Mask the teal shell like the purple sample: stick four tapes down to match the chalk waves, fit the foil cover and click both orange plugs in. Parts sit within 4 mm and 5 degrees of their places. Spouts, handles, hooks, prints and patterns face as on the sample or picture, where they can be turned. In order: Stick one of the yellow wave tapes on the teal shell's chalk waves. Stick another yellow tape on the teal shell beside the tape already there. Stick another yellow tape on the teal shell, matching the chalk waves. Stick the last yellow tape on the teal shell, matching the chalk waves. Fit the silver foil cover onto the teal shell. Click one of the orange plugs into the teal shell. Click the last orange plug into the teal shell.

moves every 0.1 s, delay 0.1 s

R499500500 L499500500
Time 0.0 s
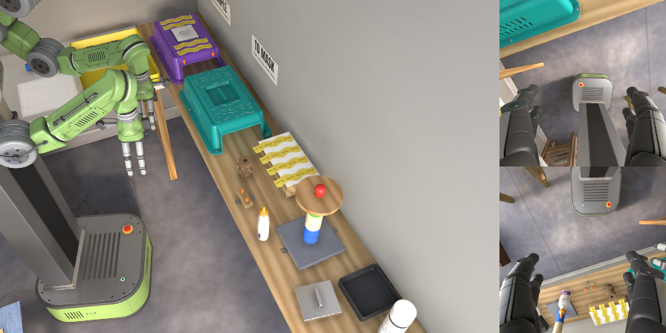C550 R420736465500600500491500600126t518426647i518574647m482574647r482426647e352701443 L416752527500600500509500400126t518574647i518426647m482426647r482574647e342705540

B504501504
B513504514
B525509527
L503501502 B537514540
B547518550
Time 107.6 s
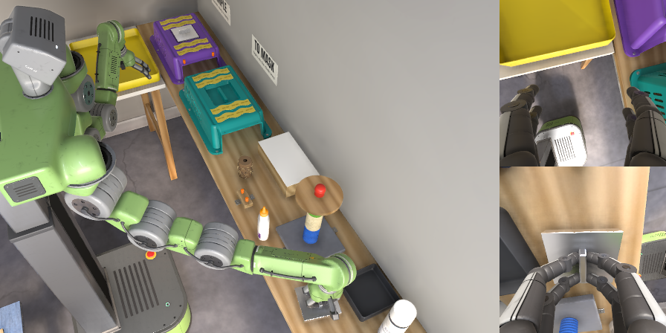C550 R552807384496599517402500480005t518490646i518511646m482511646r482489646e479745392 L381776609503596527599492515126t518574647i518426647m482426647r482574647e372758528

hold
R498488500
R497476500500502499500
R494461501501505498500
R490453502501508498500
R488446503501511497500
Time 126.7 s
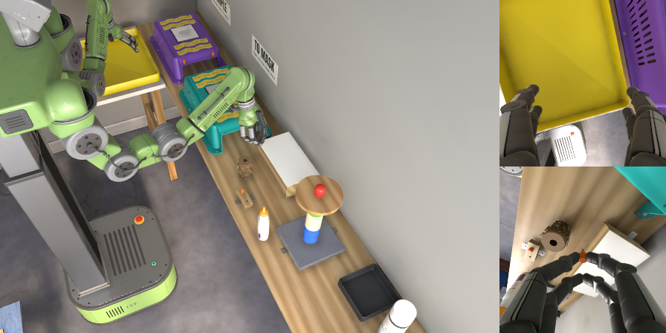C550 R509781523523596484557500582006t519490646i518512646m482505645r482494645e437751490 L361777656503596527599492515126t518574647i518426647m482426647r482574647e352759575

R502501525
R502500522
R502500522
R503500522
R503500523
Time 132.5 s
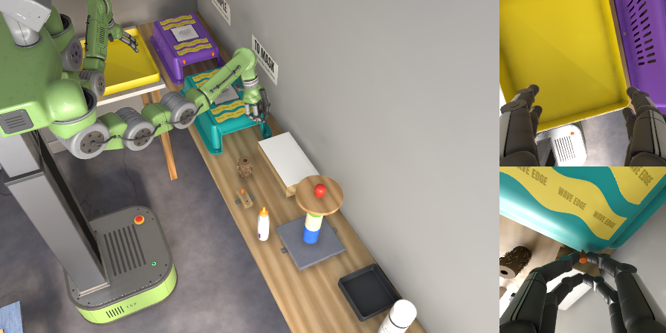C550 R513786555523596484557500582006t519490646i518512647m482505645r482494645e444736511 L361777656503596527599492515126t518574647i518426647m482426647r482574647e352759574

hold
Rt499513494i500479490
hold
Rt500510496i500484493m500488494r500513494
Rt501503499i500494498m500496498r500504498
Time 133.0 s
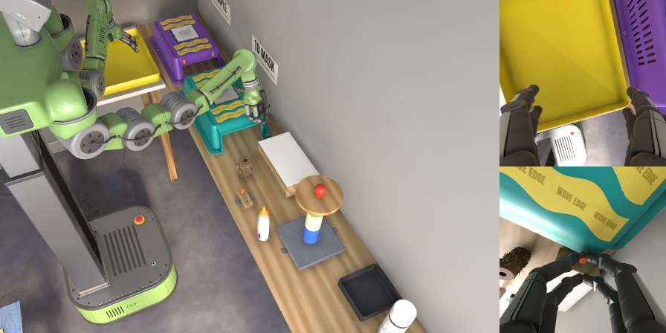C550 R513787555523596484557500582006t518490646i518512647m482505645r482494645e444736511 L361777656503596527599492515126t518574647i518426647m482426647r482574647e352759574

R499498499t501500500i500501500m500501500r500499500
R499497499t500499500m500501500r500499500
R499496499t500499499i500502500m500501500r500498500
R499495498t500498500i500502500m500502500r500498500
R499493498t500495500i500505500m500507500r500493500
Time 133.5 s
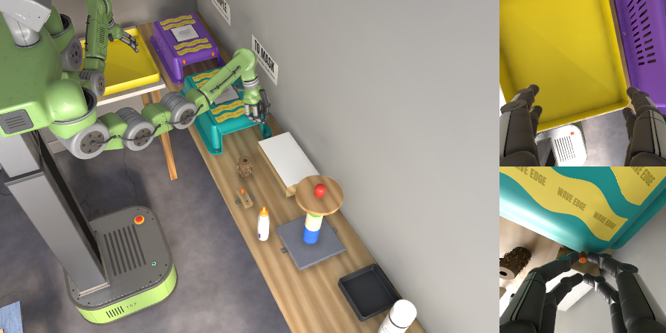C550 R513787555523596484557500582010t519488647i518514647m482507646r482492646e444736511 L361777656503596527599492515126t518574647i518426647m482426647r482574647e352759574

R500490498m500508501r500492501
R500489498i500502500m500507501
R500492498
Ri500499500m500503500r500498500
hold
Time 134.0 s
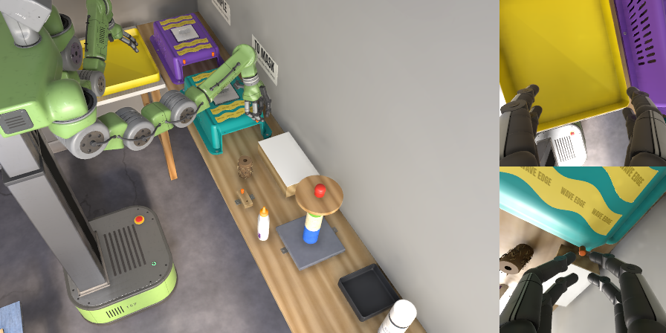C550 R513783555523596484556500583019t519483647i518518647m482515646r482484647e444734511 L361777656503596527599492515126t518574647i518426647m482426647r482574647e352759574

Rm500501500
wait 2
Rt500505500i500494500m500496500r500505500
hold
Rt500505500i500494500m500495500r500505500
Rt500505500i500494500m500495500r500505500
Rt500505500i500494500m500495500r500505500
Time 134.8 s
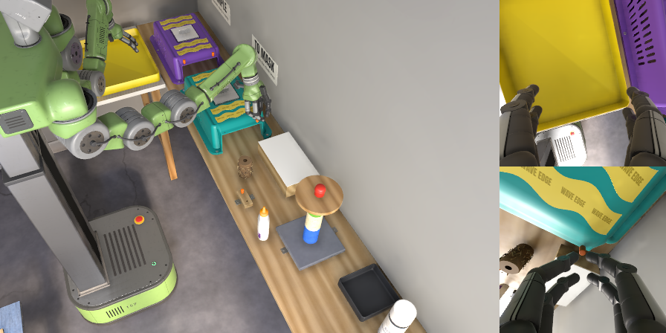C550 R513783555523596484557500582008t519488647i518512647m482513646r482488647e444734511 L361777656503596527599492515126t518574647i518426647m482426647r482574647e352759574

Rt500505500i500494500m500495500r500505500
Rt499505500m500495500r500505500
Ri500497499m500495500r500504500
Rt500509495i500485493m500488494r500512494
R499500499t500505497i500492496m500494497r500506497
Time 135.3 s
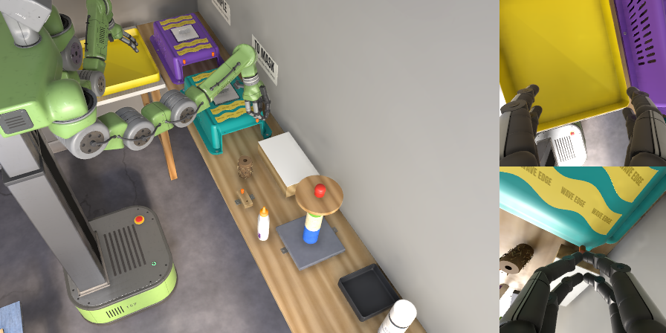C550 R513783555523596484557500582000t518494647i518506647m482506647r482494647e444734511 L361777656503596527599492515126t518574647i518426647m482426647r482574647e352759574

R499501498t500505498
R499503498t500504498
R499505498m500495498
R499507497t500504498i500492497
R498509496
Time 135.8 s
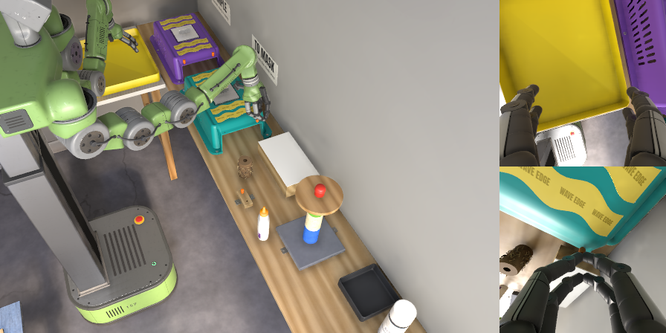C550 R513784555523596485557500582000t518494646i518506647m482506646r482494646e444735511 L361777656503596527599492515126t518574647i518426647m482426647r482574647e352759574

R498512495t500508497i500487495m500490496r500510496
R498514495i500485494m500489495r500512495
R497517494t500510496i500484493m500487494r500513494
R497520494t500511495i500482492m500486493r500515493
R497522494t500512494i500481491m500484492r500516492
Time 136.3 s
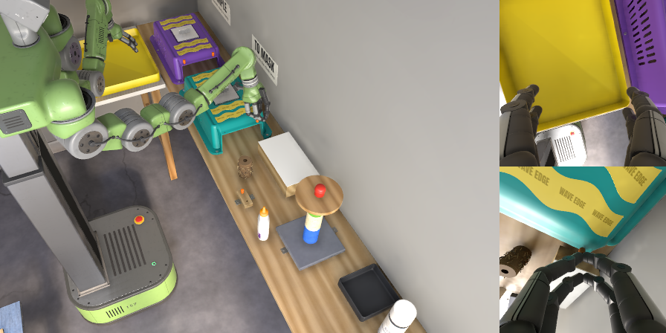C550 R513784555524596486557497582000t518495646i518506647m482506646r482495646e444736511 L361776655504596527599492515126t518574647i518426647m482426647r482574647e352759574

R497523494i500479491m500483492r500517492
Rt500513494i500478490m500482491r500518491
Rt500514494i500476489m500481490r500519490
Rt500515493i500475488m500480489r500520489
Rt500516492i500474487m500479488r500521488
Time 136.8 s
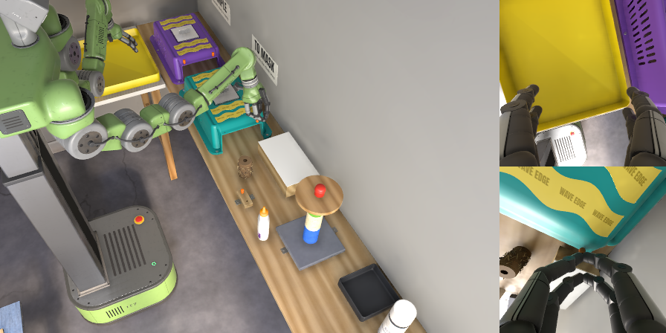C550 R513785555524596487557497582000t518495646i518507646m482506646r482495646e444737510 L361777655504596527599492515126t518574647i518426647m482426647r482574647e352759575

Rt500517492i500473487m500477488r500522487
Rt500518491i500472486m500476487r500524486
R497519495t500515493i500475488m500480489r500520489
R498513496t500503497i500490495m500493495r500507495
R499506497t500490500i500507500m500509500r500490500
R500498498t500485501i500513501m500514501r500485501
R499489496t500484502i500516501r500486501
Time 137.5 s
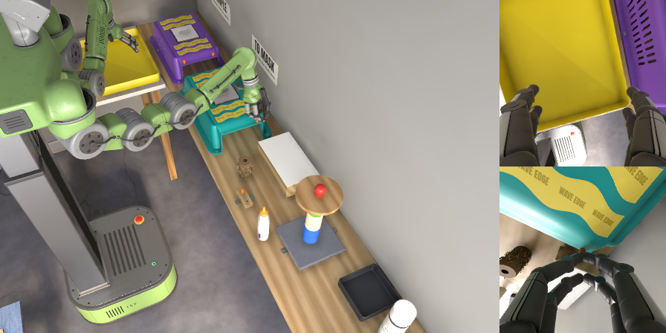C550 R513785555522596485557500582007t518487646i518510645m482512646r482488646e444735511 L361777656503596527599493515126t518574647i518426647m482426647r482574647e352759575

R498480490t500492501
R494483477t500498500i500504500
R492496461
R491506449
R490510445i500499500
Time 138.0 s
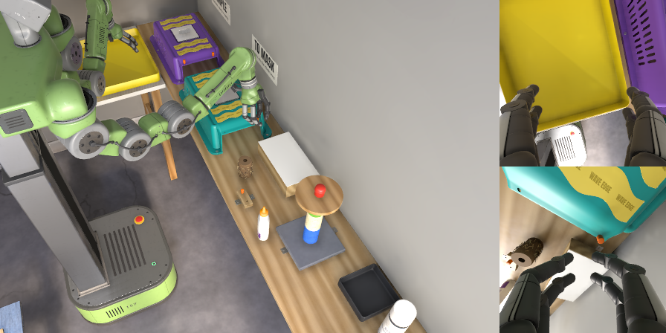C550 R511780544523596485556499583026t518479647i518521646m482520647r482480646e442741506 L361777656503596527599492515126t518574647i518426647m482426647r482574647e352759574

R490510444
R490510444
R490510445
R490510445
R490510445
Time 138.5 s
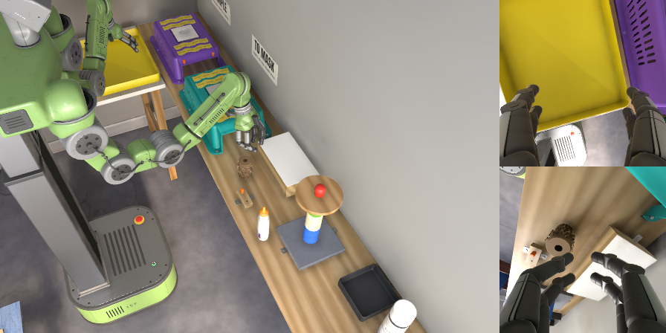C550 R506785517524596485556499583025t518479647i518520646m482520647r482480646e434756488 L361777656503596527599492515126t518574647i518426647m482426647r482574647e352759575

R490510444
R490510446
R491510448
R492508456
R494506466
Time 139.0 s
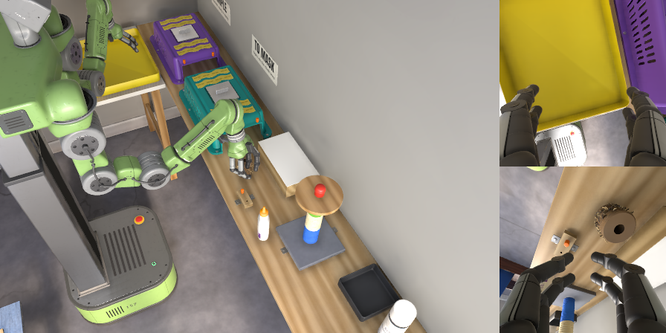C550 R500790490523596485556499583025t518479647i518520646m482520647r482480646e424765473 L361776656503596527599492515126t518574647i518426647m482426647r482574647e352759575

R496504479
R498502490
hold
hold
hold
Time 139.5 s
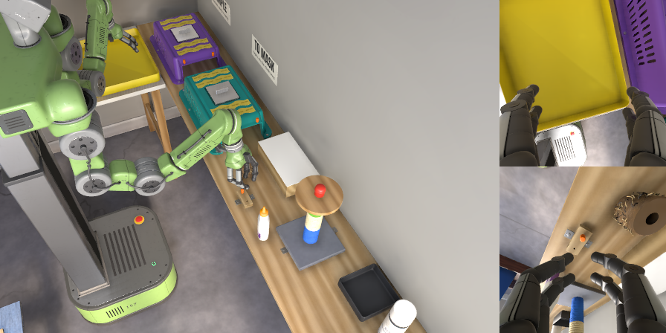C550 R499791482523596485556500583025t518479647i518520646m482520647r482480646e421767468 L361777656503596527599492515126t518574647i518426647m482426647r482574647e352759575

hold
hold
hold
R500501500
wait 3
R499513500e496503498 Le500501500
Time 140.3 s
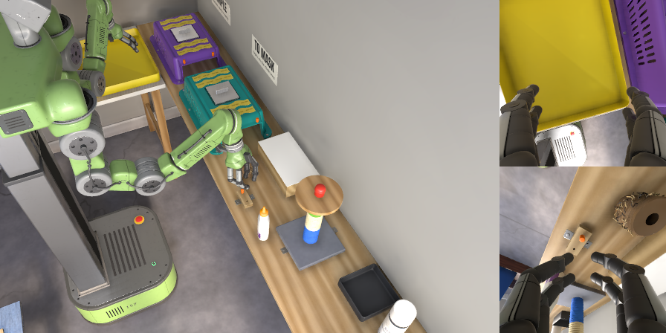C550 R499791483523596484556500583025t518479647i518520646m482520647r482480646e421767468 L361777656503596527599492515126t518574647i518426647m482426647r482574647e352759575

R499525500
R499530500
R500525500
R499521500
R499515499
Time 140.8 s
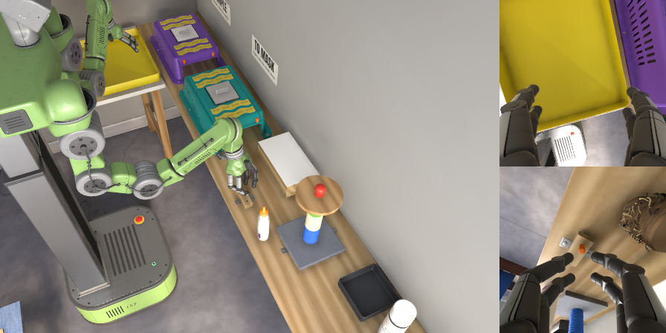C550 R499802483523596484557500582025t518479647i518520646m482520647r482480646e418772468 L361777656503596527599492515126t518574647i518426647m482426647r482574647e352759575

R499507499
R500502499
hold
hold
hold
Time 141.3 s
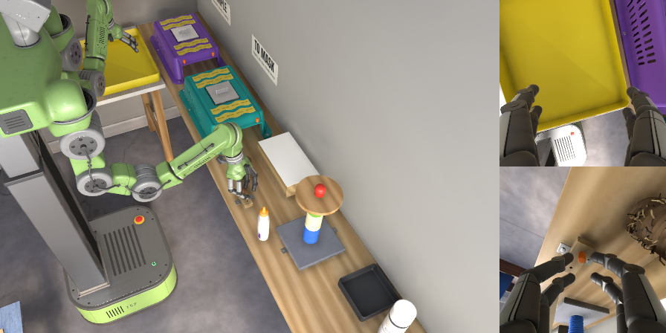C550 R499806483523596484557500582025t518479647i518520646m482520647r482480646e417774467 L361777656503596527599492515126t518574647i518426647m482426647r482574647e352759575

Rt500505500i500496500m500494500r500505500
hold
Rt500505500i500496500m500494499r500505500
Rt500505500i500496500m500494499r500505500
Rt500505500i500496500m500494500r500505500
Rt500505500i500496500r500505500
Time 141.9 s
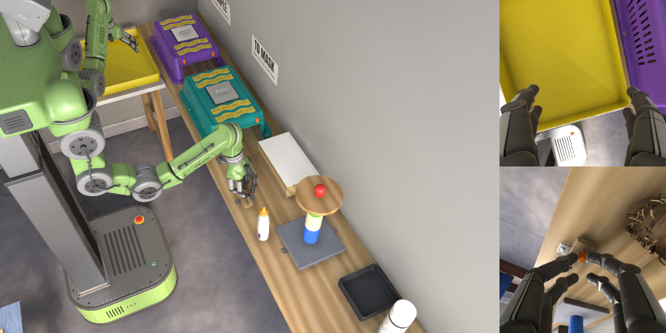C550 R499806483523596484557500582013t518487647i518515646m482512646r482486647e417774467 L361777656503596527599492515126t518574647i518426647m482426647r482574647e352759575

Rt500505500i500496500m500495500r500505500
Rt501500500i500501500m500495500r500505500
Rm500495500r500505500
Rt500503499i500498500m500499500r500501500
Rt500508497i500490497m500493496r500507496
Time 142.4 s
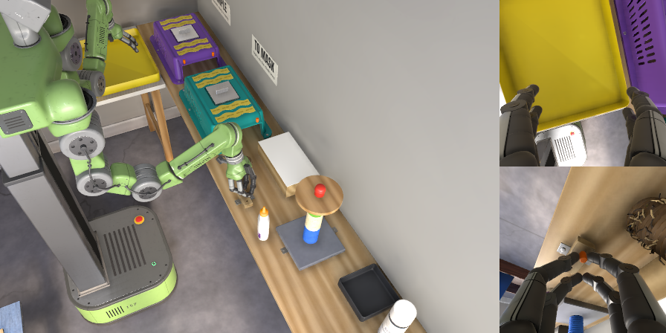C550 R499806483523596484557500583011t519488647i518515647m482506647r482492647e417774467 L361777656503596527599492515126t518574647i518426647m482426647r482574647e352759575

Rt500513495i500483493m500485492r500514492
Rt500515493i500479490m500481489r500519490
R500498499t500515493r500518491
R500492499
R499485500
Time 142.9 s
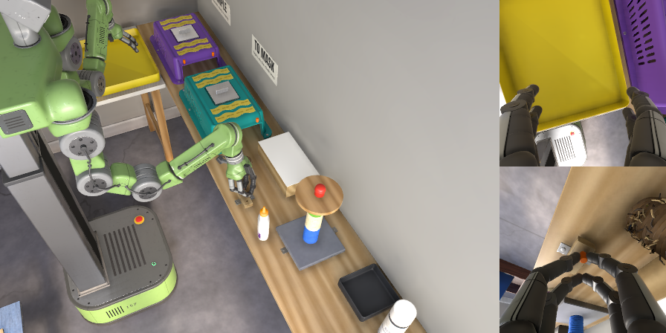C550 R499806483523596484556500583006t519490647i518512646m482504646r482494645e417774467 L361777655503596527599492515126t518574647i518426647m482426647r482574647e352759575

R498480505
R496477511
R492474521
R489473531500500501500
R487475540
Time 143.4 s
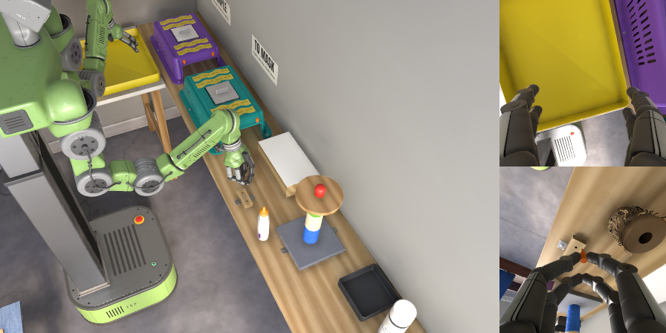C550 R497795490523596484556500583006t519491647i518513646m482504646r482494645e419769470 L361776655503596527599492515126t518574647i518426647m482426647r482574647e352759575

R486479544
R485483546
R485485546
R485486546
R486486546
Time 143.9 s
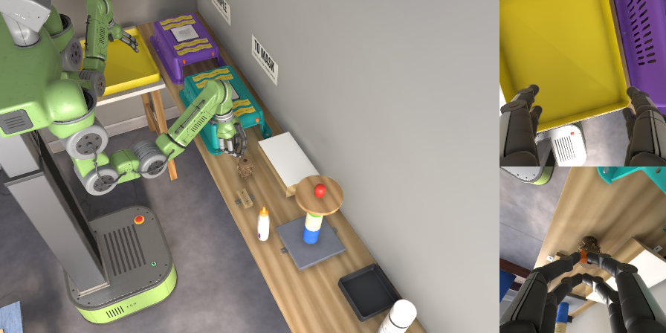C550 R490785513522596484557501582006t519491647i518513646m482504646r482494645e421760480 L361777656503596527599492515126t518574647i518426647m482426647r482574647e352759575

R486488545
R487490542
R488496535
R490501528
R493505521
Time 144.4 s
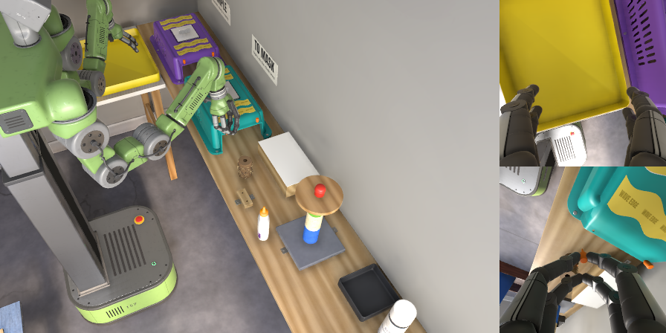C550 R484781535522596484557501582006t519491647i518513646m482504646r482494645e423753493 L361777656503596527599492515126t518574647i518426647m482426647r482574647e352759575

R495504516
R496503509
hold
hold
hold
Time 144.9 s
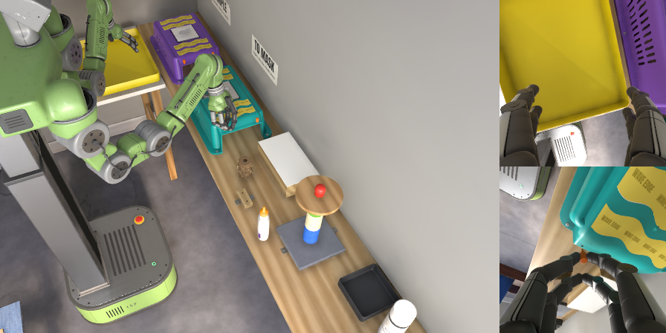C550 R482783541522596484557500582006t519491647i518513646m482504646r482494645e423753497 L361777656503596527599492515126t518574647i518426647m482426647r482574647e352759575

hold
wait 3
R499501498
R499503498
R499504499e499502500
R500504499e499501500
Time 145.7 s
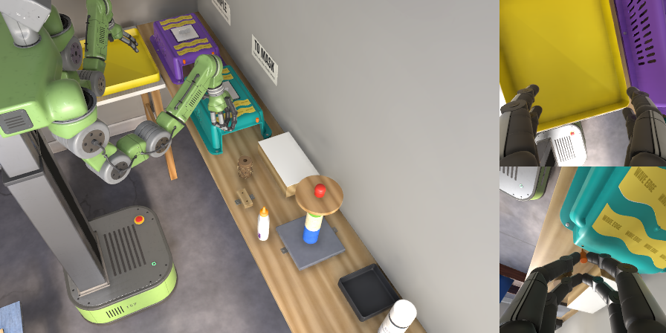C550 R482783541522596484556500583006t519491647i518513646m482504646r482494645e423754497 L361777656503596527599492515126t518574647i518426647m482426647r482574647e352759575

R499505499e498501499
R499505498e498502499
R499505499e498502499
R500505499e499502500
R500504499e499501500
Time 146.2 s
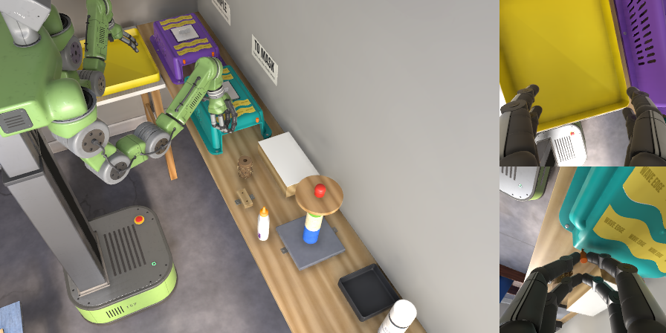C550 R482786541522596484556500583006t519491647i518513646m482504646r482494645e422755496 L361777656503596527599492515126t518574647i518426647m482426647r482574647e352759575

R500502498e499501500
Re499500500
R500500499
hold
R500499499t500512494i500484493m500486492r500514493
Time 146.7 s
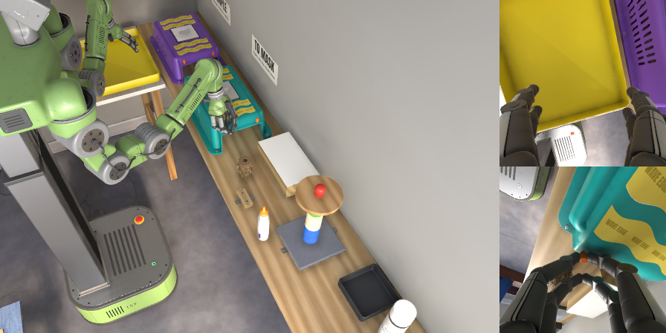C550 R482787541522596484556500583006t519491647i518512646m482504646r482494645e422755496 L361777656503596527599492515126t518574647i518426647m482426647r482574647e352759574

Rt500505498i500494498m500494498r500506498
R500498499t500499500i500501500m500501500r500499500
R500497499t500499500i500501500m500501500r500499500
R500497499t500499500i500502500m500501500r500498500
R500495499t500498500i500502500m500502500r500498500
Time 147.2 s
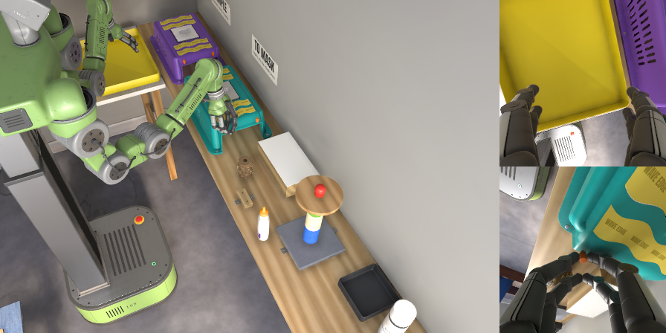C550 R482787541522596484556500583010t519488647i518514646m482506646r482492646e422755496 L361777656503596527599492515126t518574647i518426647m482426647r482574647e352759574

R499493499t500496500i500505500m500506500r500494500
R499490499t500495499i500505500m500509500r500493500
R499490499i500503500m500508500r500494500
R500492499i500499500m500506500
hold
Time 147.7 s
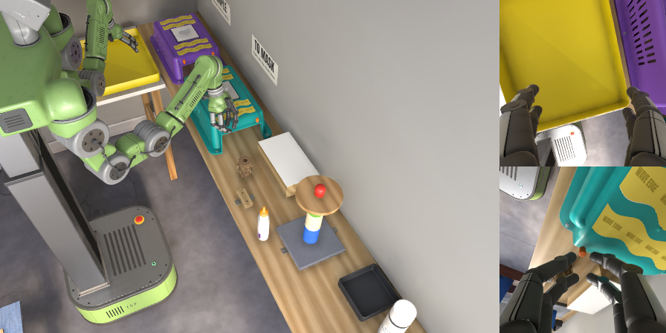C550 R482783541522596484556500583020t519483646i518519647m482514646r482485646e422752496 L361777656503596527599492515126t518574647i518426647m482426647r482574647e352759574

Rr500499500e497489496
Re497490496
hold
Re497493497
Re497493497
Re497493497
Rt500501500i500498500m500499500r500501500
Rt500504500i500495500m500496500r500504500
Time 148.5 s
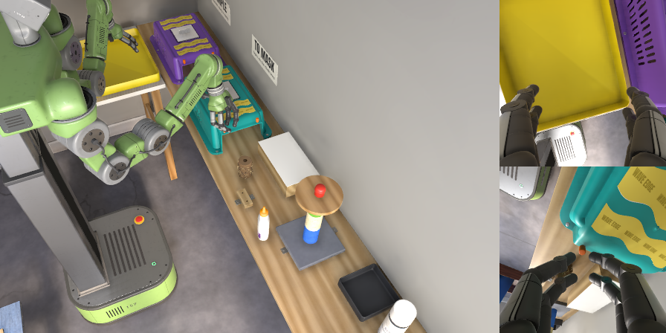C550 R482783541522596484556500583018t519483646i518517646m482517646r482484646e422751496 L361777656503596527599492515126t518574647i518426647m482426647r482574647e352759574

hold
Rt500504500i500495500m500496500r500504500
Rt500504500i500495500m500496500r500504500
Rt500504500i500495500m500496500r500504500
Rt500504500i500495500m500496500r500504500
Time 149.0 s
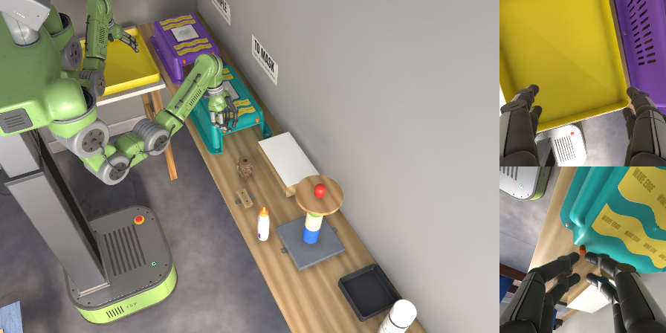C550 R482783541522596484556500583005t519489646i518510647m482512646r482489646e422751496 L361777656503596527599492515126t518574647i518426647m482426647r482574647e352759574

Rt500504500i500495500m500496500r500504500
Rt500504500i500496500m500496500r500504500
Rt500504500m500496500r500504500
Rt500503499i500494498m500496499r500504499
Rt500504498i500492497m500495498r500505498
R499500499m500494498r500505498
R499502499m500495498r500505498
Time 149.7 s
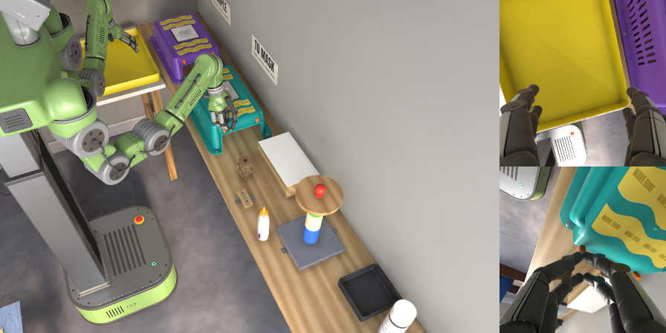C550 R482783541522596484556500583000t519493647i518505647m482507647r482494646e422751496 L361777656503596527599492515126t518574647i518426647m482426647r482574647e352759574

R500504498e498501499
R500505498e499501498
R499508497500500500500e498504497
R498510496i500494498
R498513495i500495498
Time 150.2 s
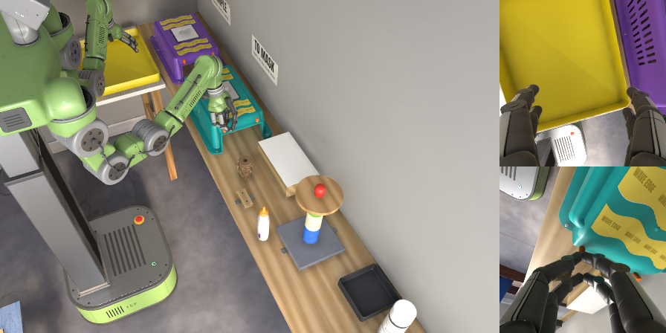C550 R482784542523596485557499582000t519493647i518505646m482506647r482494646e422751496 L361777656503596527599492515126t518574647i518426647m482426647r482574647e352758574

R498515495t500504498
R498517495
R498519495t500503499
R497520494t500507497i500489497m500490495r500510495
Rt500520489i500473486m500472483r500528483
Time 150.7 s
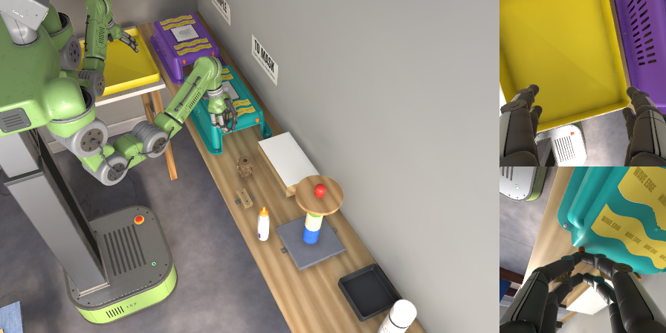C550 R482784541524596487557497582000t519493646i518505644m482506647r482494646e422753495 L361777656503596527599492515126t518574647i518426647m482426647r482574647e352759574

Rt500530479i500459470m500459467r500541467
Rt500532477i500456466m500458464r500543464
Ri500457468m500458465
Rt500531479r500542465
hold
